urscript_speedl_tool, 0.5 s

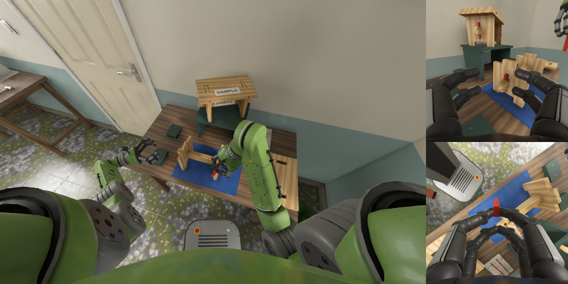R 33 558 241, -27 96 5, -62 -22 76, 3, tips 19 -10 145, 18 9 146, -18 5 145, -18 -4 145. L -308 658 399, 90 0 44, 44 0 -90, 56, tips 18 36 136, 18 -36 136, -18 -36 136, -18 36 136. Base. Camera 833, 0 83 55, 100 0 0

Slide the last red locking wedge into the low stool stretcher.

speedl(in_tool([-0.151, 0.017, 0.065, 0.10, -0.26, 1.18]), a=5) # right
rq_move(255) # right
set_thumb([0.000, 0.000, 0.000]) # right
set_index([0.000, 0.000, 0.000]) # right
set_middle([0.000, 0.000, 0.000]) # right
set_ring([0.000, 0.000, 0.000]) # right
speedl(in_tool([0.000, 0.000, 0.000, 0.00, 0.00, 0.00]), a=5) # left
rq_move(142) # left
set_thumb([0.000, 0.000, 0.000]) # left
set_index([0.000, 0.000, 0.000]) # left
set_middle([0.000, 0.000, 0.000]) # left
set_ring([0.000, 0.000, 0.000]) # left
set_base([0.000, 0.000, 0.000])
